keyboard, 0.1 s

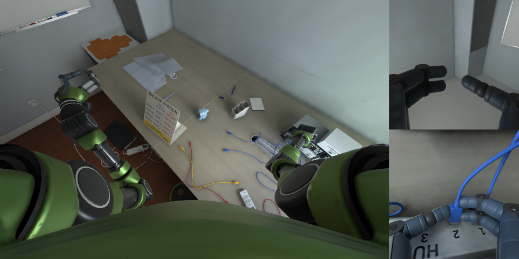R 683 878 352, 1 96 29, -76 -18 63, 8, tips 0 -12 127, 12 13 130, -12 14 130. L -434 344 444, 9 -13 99, -99 -11 8, 20, tips 0 19 129, 12 -18 131, -12 -18 131. Base. Head 0 62. Camera 1655, 0 88 47, 100 0 0

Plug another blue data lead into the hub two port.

R> d1 f1 w1 x8
